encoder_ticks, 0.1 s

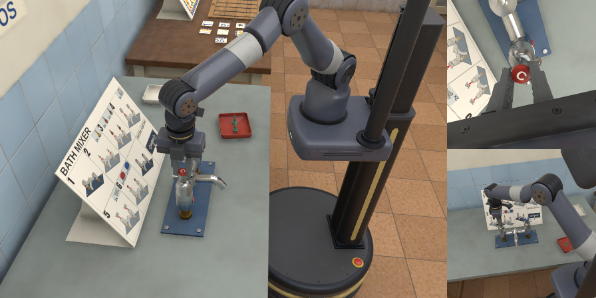R joints -40 53 53 0 75 140, 513 378 1009, 1 0 -100, -98 18 -1, 24. Torso joints 549. Base. Camera 430 1111 1732, -2 -75 -66, -100 1 2
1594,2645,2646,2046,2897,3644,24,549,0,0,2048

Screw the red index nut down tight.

1595,2646,2645,2046,2898,3644,36,549,0,0,2048
